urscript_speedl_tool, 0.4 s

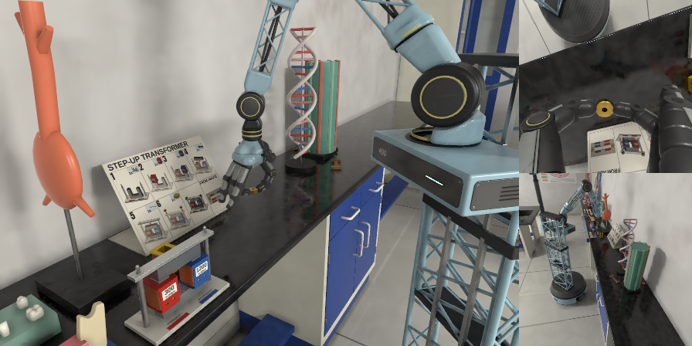R -29 442 1048, -1 100 1, -81 0 -59, 24, tips 0 -26 157, 30 103 173, 0 21 159, -30 95 176. Base. Camera 594, -1 34 94, 100 2 0

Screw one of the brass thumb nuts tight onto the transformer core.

speedl(in_tool([0.103, 0.240, -0.052, -0.01, 0.01, -1.03]), a=5)
rq_move(240)
set_thumb([0.000, 0.000, 0.000])
set_index([0.000, 0.000, 0.000])
set_middle([0.000, 0.000, 0.000])
set_ring([0.000, 0.000, 0.000])
set_base([0.000, 0.000, 0.000])
